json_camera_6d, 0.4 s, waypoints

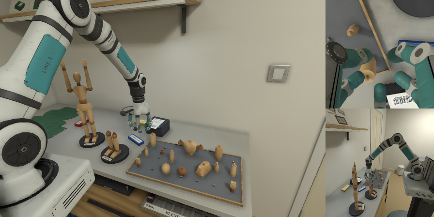R -111 100 911, 4 92 39, 13 -39 91, 43, tips 0 -30 147, 28 -9 147, 17 24 147, -17 25 147, -28 -10 147. Camera 600, -4 -91 -41
{"arm": {"position": [-0.111, 0.100, 0.911], "rotation": [-0.991, -0.011, 0.136, 0.129, -0.395, 0.910], "gripper": 0.043, "thumb": [0.000, -0.030, 0.147], "index": [0.028, -0.009, 0.147], "middle": [0.017, 0.024, 0.147], "ring": [-0.017, 0.025, 0.147], "little": [-0.028, -0.010, 0.147]}}

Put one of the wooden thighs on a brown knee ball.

{"arm": {"position": [-0.056, 0.109, 0.933], "rotation": [-0.993, -0.001, 0.121, 0.111, -0.410, 0.905], "gripper": 0.043, "thumb": [0.000, -0.030, 0.146], "index": [0.029, -0.009, 0.147], "middle": [0.018, 0.024, 0.147], "ring": [-0.018, 0.024, 0.146], "little": [-0.028, -0.010, 0.147]}}
